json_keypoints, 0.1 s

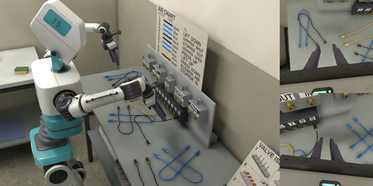R 570 -193 963, 47 -21 -86, -42 -91 -1, 25. L 478 351 1078, 27 4 -96, 14 -99 0, 45. Base. Camera -124 -1472 2010, 34 78 -52, 92 -39 1
{"right": {"points": [513.9, -167.6, 1066.6, 579.3, -171.9, 963.5, 560.2, -213.2, 963.2]}, "left": {"points": [445.1, 346.1, 1193.2, 482.3, 318.4, 1077.9, 473.3, 382.9, 1077.9]}, "base": [0.0, 0.0, 0.000]}

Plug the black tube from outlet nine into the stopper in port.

{"right": {"points": [498.1, -162.0, 1063.5, 560.8, -183.6, 960.3, 527.5, -221.5, 960.4]}, "left": {"points": [445.1, 346.0, 1193.1, 482.2, 318.3, 1077.7, 473.3, 382.8, 1077.7]}}
